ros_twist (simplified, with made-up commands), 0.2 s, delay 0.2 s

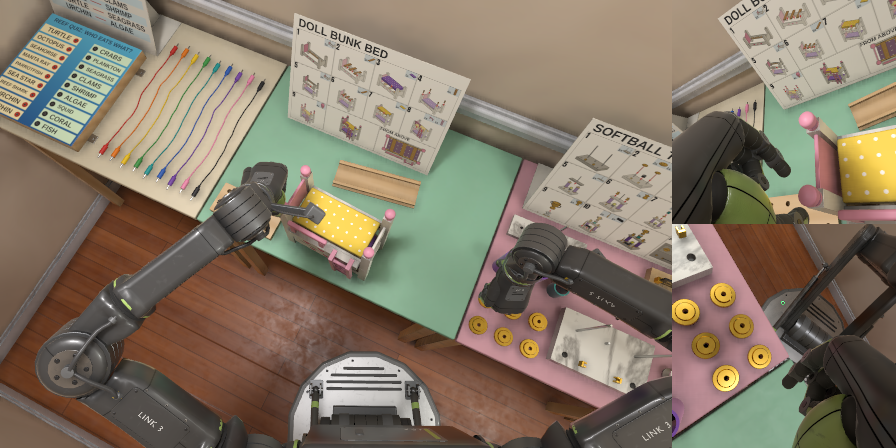R 371 -240 953, 42 0 -91, -91 1 -42, 40, tips 15 9 124, 15 85 126, 6 44 74, -10 40 66, -21 39 60. L 513 201 1045, -2 0 -100, -100 8 2, 17, tips 15 -24 124, 15 -70 125, 6 -44 74, -10 -40 66, -21 -39 60. Base. Camera 209 85 1829, 31 1 -95, 1 -100 -1

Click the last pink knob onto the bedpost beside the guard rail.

right_twist: {linear: {x: 0.000, y: 0.000, z: 0.000}, angular: {x: 0.00, y: 0.00, z: 0.00}}
right_gripper: {position: 0.040}
right_thumb: {thumb_x: 0.000, thumb_y: 0.000, thumb_z: 0.000}
right_index: {index_x: 0.000, index_y: 0.000, index_z: 0.000}
right_middle: {middle_x: 0.000, middle_y: 0.000, middle_z: 0.000}
right_ring: {ring_x: 0.000, ring_y: 0.000, ring_z: 0.000}
right_little: {little_x: 0.000, little_y: 0.000, little_z: 0.000}
left_twist: {linear: {x: -0.083, y: -0.034, z: 0.148}, angular: {x: 0.00, y: -0.02, z: -0.63}}
left_gripper: {position: 0.056}
left_thumb: {thumb_x: 0.000, thumb_y: 0.116, thumb_z: 0.000}
left_index: {index_x: 0.000, index_y: -0.116, index_z: 0.000}
left_middle: {middle_x: 0.000, middle_y: 0.000, middle_z: 0.000}
left_ring: {ring_x: 0.000, ring_y: 0.000, ring_z: 0.000}
left_little: {little_x: 0.000, little_y: 0.000, little_z: 0.000}
cmd_vel: {linear: {x: 0.000, y: 0.000}, angular: {z: 0.00}}
